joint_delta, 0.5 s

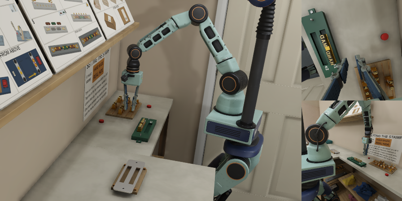R joints 13 35 36 103 -26 51 112, 503 127 921, -1 0 -100, 98 22 -1, 24. Torso joints 346. Base. Camera -293 1864 1665, 34 -87 -35, -91 -40 10

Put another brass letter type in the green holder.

R527602470347475548410500 B500500500
